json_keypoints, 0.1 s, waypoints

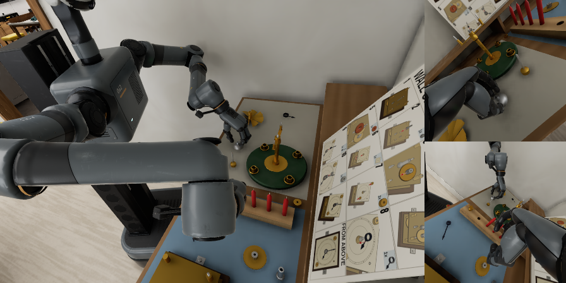R 438 -420 165, -1 0 -100, 26 97 0, 16, tips 17 24 107, 26 69 109, 6 44 75, -13 40 67. L 478 -26 31, 0 -1 -100, -87 50 -1, 26, tips 17 -25 123, 25 -68 125, 6 -68 124, -13 -40 67. Base. Camera 475 -691 629, -11 74 -66, 99 2 -14
{"right": {"points": [439.2, -419.9, 284.6, 433.9, -437.5, 164.7, 443.1, -402.9, 164.5], "thumb": [17.1, 23.9, 107.2], "index": [25.9, 68.6, 108.8], "middle": [5.6, 43.9, 74.8], "ring": [-13.1, 40.4, 66.7]}, "left": {"points": [477.4, -25.0, 151.4, 458.2, -14.8, 31.2, 497.8, -37.7, 31.6], "thumb": [17.3, -25.4, 123.4], "index": [25.4, -67.5, 124.6], "middle": [5.6, -67.7, 124.5], "ring": [-13.1, -40.2, 66.8]}, "base": [0.0, 0.0, 0.000]}

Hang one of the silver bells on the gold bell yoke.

{"right": {"points": [440.5, -420.3, 284.7, 434.6, -437.8, 164.8, 443.4, -402.6, 164.7], "thumb": [17.1, 23.0, 107.6], "index": [26.1, 69.0, 109.3], "middle": [5.6, 43.9, 74.9]}, "left": {"points": [477.3, -24.6, 151.7, 462.0, -16.8, 31.5, 494.4, -35.5, 32.0], "thumb": [17.3, -29.4, 123.4], "index": [25.4, -62.5, 124.6], "middle": [5.6, -62.7, 124.5]}, "base": [0.1, 0.0, -0.001]}
